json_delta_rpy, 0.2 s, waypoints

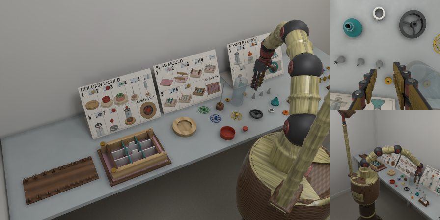R 436 -592 120, 0 5 -100, 25 97 4, 35. Base. Camera -61 899 1317, 46 -56 -69, -77 -64 0

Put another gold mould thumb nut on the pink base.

{"arm": {"position": {"x": 56.2, "y": -11.6, "z": -14.1}, "rotation": {"roll": -0.2, "pitch": -0.6, "yaw": 11.0}}}
